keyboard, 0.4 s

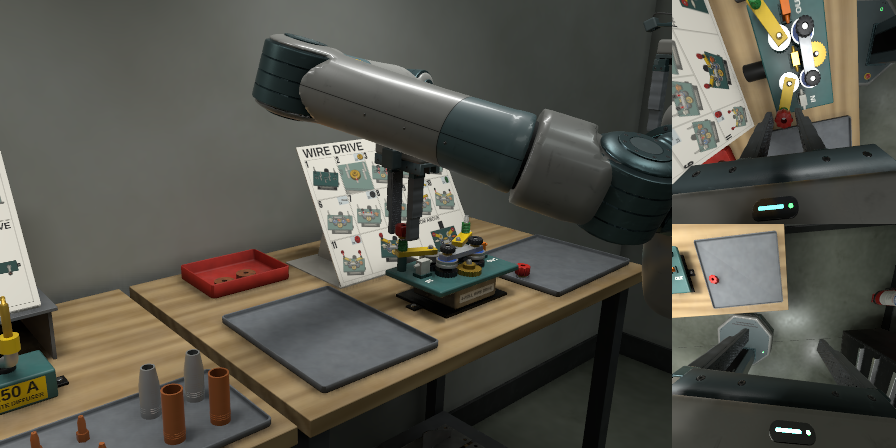R 698 178 1333, 0 100 0, 89 0 46, 128. L 130 359 1164, 0 100 0, 56 0 -83, 41. Base. Camera 499, 0 29 96, 100 -1 0

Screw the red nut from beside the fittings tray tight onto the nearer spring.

L> q1
